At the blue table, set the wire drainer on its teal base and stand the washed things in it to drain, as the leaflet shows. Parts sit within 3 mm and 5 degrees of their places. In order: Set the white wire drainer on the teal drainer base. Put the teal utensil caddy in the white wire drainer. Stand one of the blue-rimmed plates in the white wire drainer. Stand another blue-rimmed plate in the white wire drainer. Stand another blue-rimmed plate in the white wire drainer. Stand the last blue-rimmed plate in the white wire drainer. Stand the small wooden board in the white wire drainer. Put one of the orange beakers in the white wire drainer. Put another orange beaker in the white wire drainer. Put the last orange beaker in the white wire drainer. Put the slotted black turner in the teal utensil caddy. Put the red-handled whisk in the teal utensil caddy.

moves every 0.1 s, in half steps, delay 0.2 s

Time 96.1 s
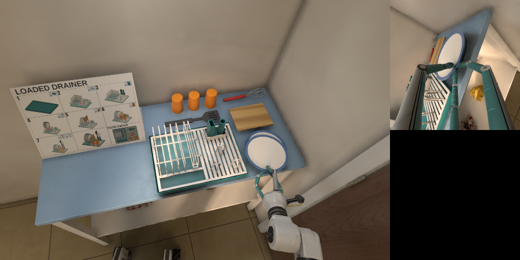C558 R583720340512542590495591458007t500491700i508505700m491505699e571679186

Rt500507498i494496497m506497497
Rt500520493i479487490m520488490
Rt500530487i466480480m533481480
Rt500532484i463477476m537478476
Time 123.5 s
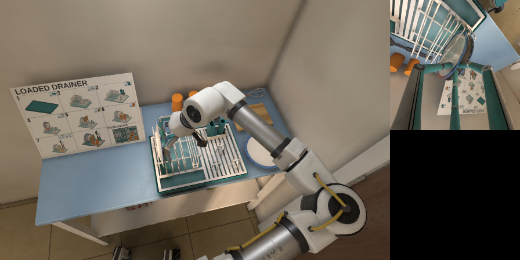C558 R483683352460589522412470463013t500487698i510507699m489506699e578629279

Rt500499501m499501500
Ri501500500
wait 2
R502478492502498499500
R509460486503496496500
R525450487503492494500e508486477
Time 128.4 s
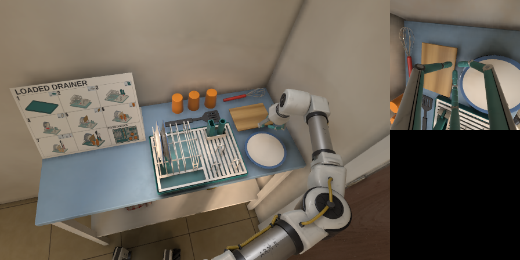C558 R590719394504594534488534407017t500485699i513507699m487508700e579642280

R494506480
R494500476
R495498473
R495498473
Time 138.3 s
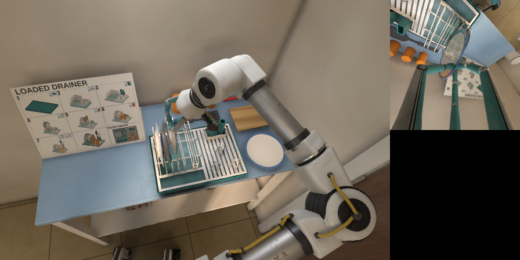C558 R489660353460589523411469466000t500493698i503502698m497502699e578623277

hold
hold
R498498496
hold
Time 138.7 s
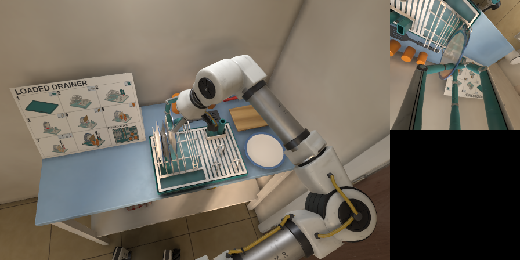C558 R489660353460589524411469466000t500493698i503502698m497502699e578623276

hold
R492500498501502497500
R486504499502504495500
R486516499
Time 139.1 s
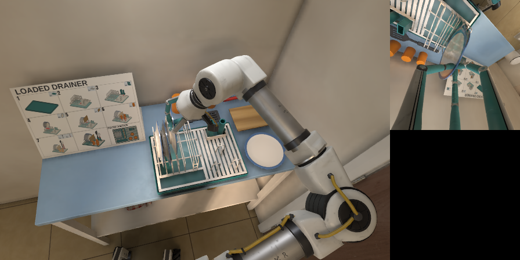C558 R489660353460589524411469466000t500493698i503502698m497502699e578623276

R490526498502502495500
R499540498
R506548499
R506552499499500503500
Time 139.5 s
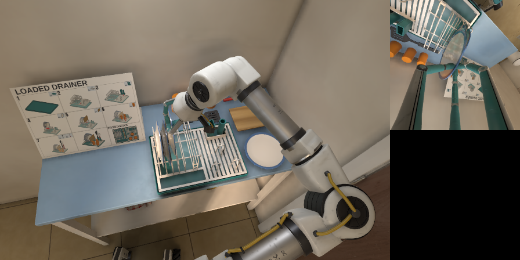C558 R488664353463590525410472467000t500493698i503502698m497502699e578623277

R505552497
R502550499498500505500
R501550497500500504500
R499544498500500504500
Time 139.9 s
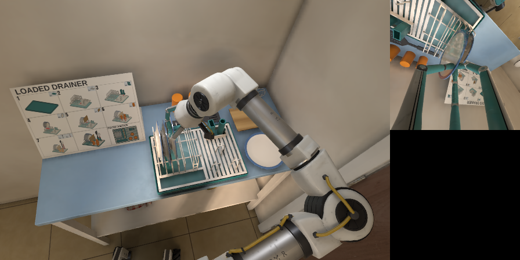C558 R489673353463589524410471468000t500493698i503502698m497502699e579627276

R498536496
R496526497
R496518497
R496512497
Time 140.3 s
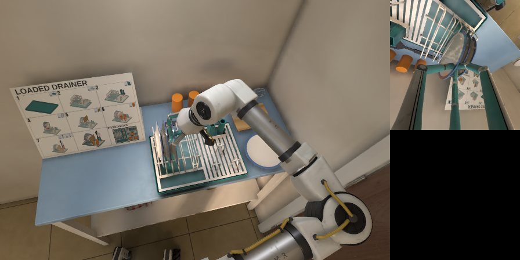C558 R489681353460589524411469468000t500493698i503502698m497502699e581631275

R498510496
hold
hold
hold
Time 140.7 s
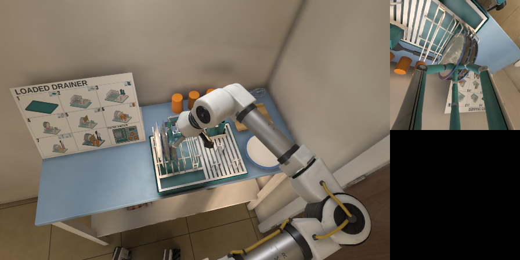C558 R489683353460589524411469468000t500493698i503502698m497502699e581631275

R497500499t500515494i480488490m520488490
R497498499t500499500i500500501m500500501
Ri501500500m499500500
Rt500499500i501500500m499501500
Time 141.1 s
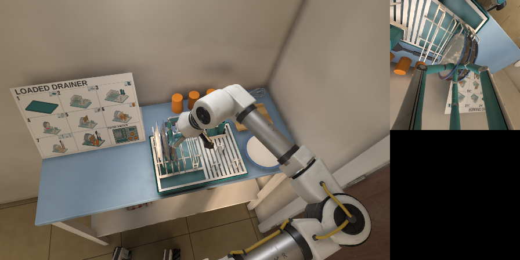C558 R489683353460589524411469468000t500492698i504503699m496503699e581631275

Rt500499500i501500499m499500499
Rt500498499i502501499m499501499
Rt500497499i503501499m498501499
Rt500498500
Ri504502500m496502500
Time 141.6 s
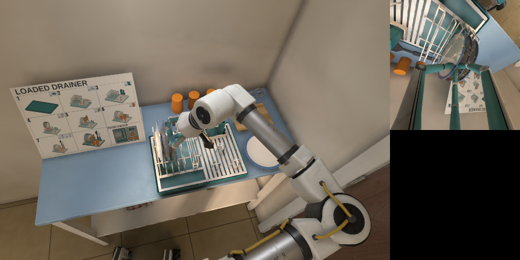C558 R489684353460589524411469468005t500489697i506505698m494504699e581631275

Rt500500502i504502501m496502501
hold
Rt500499501m498501500
hold
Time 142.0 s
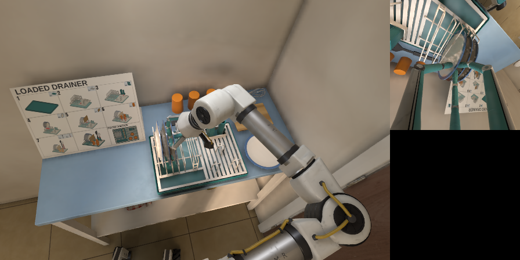C558 R489683353460589524411469468013t500487699i511507699m489506699e581631275

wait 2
R501478486503498496500
R508460473505496493500e509486475
R526446455510490485500
R543446441514486479500t500499500i502501500m498501500
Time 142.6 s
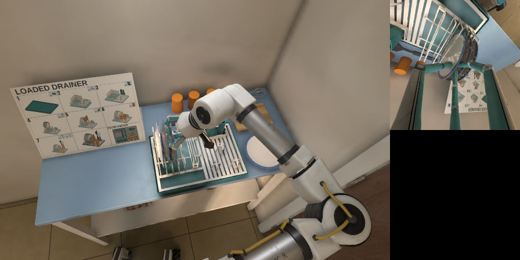C558 R490681351462589525411471466015t500486699i512507699m488507699e581630273

R567460430519480472500
R588478423522478465500t500499500
R605498425525474462500
R613516431525474462500
